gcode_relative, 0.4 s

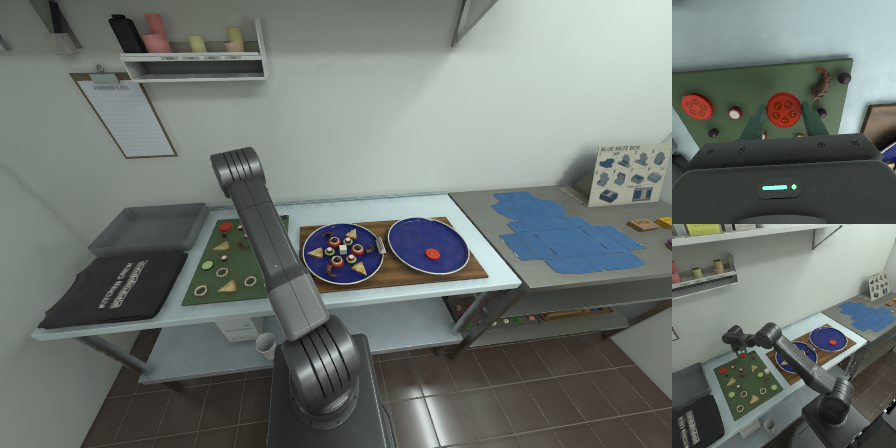R 734 237 76, 0 0 -100, 0 -100 0, 50. Base. Head -7 42. Camera -84 -7 718, 74 -9 -67, -12 -99 0

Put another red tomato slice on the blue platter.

G91 G1 X-23.9 Y-96.3 Z16.3 A0.0 B0.0 C0.0 S48.1
